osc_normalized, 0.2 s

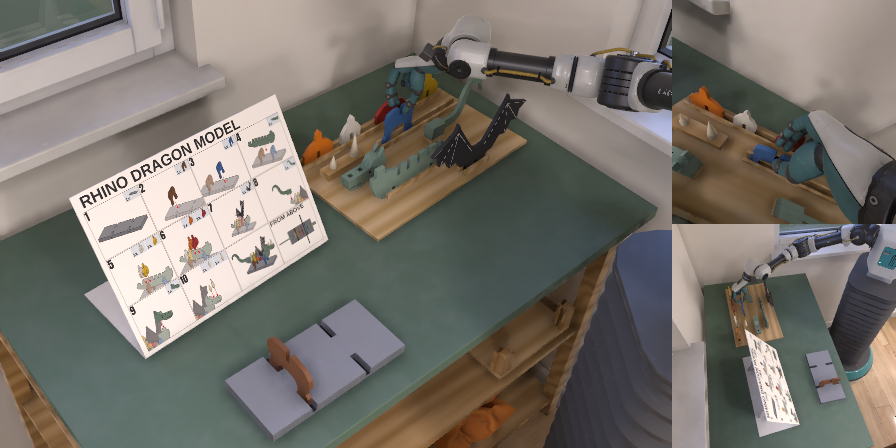R 446 -677 99, 19 18 -97, 69 -72 0, 18, tips 15 30 125, 23 63 125, 6 64 125, -10 40 66, -21 39 59. Base. Camera 600 784 1152, -1 -72 -70, -100 -1 3

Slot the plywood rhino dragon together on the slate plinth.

[-0.001, 0.000, -0.091, 0.000, 0.000, 0.000, 0.62, 0.000, 0.000, 0.000, 0.000, 0.000, 0.000, 0.000, 0.000, 0.000, 0.000, 0.000, 0.000, 0.000, 0.000, 0.000, 0.000, 0.000, 0.000]
